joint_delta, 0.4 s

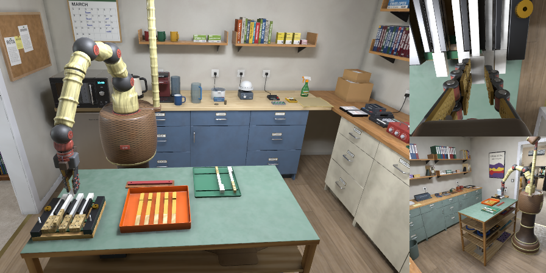R joints 14 34 34 75 -3 37 -11, 641 -166 98, -1 -3 -100, -1 -100 3, 21. Torso joints 403. Base. Camera 1715 333 853, -90 10 -42, 10 99 2

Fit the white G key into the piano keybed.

R475500514503407477596491 B500500500
